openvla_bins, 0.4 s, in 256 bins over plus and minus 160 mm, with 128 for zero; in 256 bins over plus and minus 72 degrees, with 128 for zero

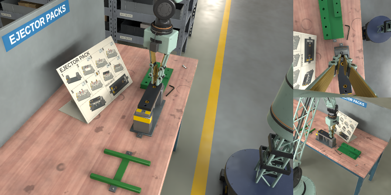R 45 -84 1179, -6 78 63, 86 36 -37, 11. Camera 821, 6 -78 -63

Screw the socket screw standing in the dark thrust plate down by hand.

128 128 128 124 176 166 1
